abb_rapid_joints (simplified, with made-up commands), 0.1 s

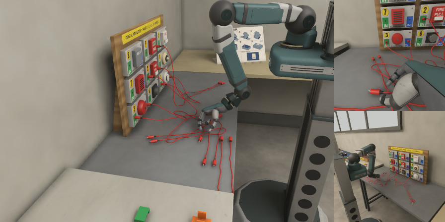R joints -32 76 129 -78 58, 385 244 840, 11 67 -74, 98 -19 -2, 14, tips 15 26 124, 16 67 125, 6 43 74. Torso joints 796. Base. Camera 155 1236 1442, 34 -83 -45, -93 -36 -4
MoveAbsJ [-31.7,76.3,128.9,-78.0,58.0], v10, fine, tool0;
g_MoveTo 13.8;
Set_thumb [14.8,26.2,124.0];
Set_index [15.6,66.7,125.1];
Set_middle [6.5,43.3,74.0];
Set_torso [795.8];
Set_base [0.0,0.0,0.0];

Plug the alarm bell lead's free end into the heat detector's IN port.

MoveAbsJ [-33.3,76.9,125.5,-75.3,58.0], v150, fine, tool0;
Set_thumb [15.1,26.7,124.0];
Set_index [15.4,66.0,125.1];
Set_middle [6.4,43.3,74.1];
